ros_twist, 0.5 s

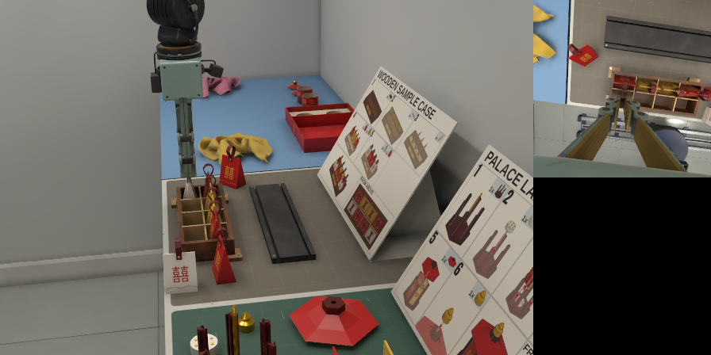R 658 548 107, 0 0 -100, 0 -100 0, 10. Camera 644 -803 651, 12 91 -40, 99 -15 -3

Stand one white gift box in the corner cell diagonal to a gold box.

twist: {linear: {x: 0.000, y: 0.000, z: -0.002}, angular: {x: 0.00, y: 0.00, z: 0.00}}
gripper: {position: 0.024}
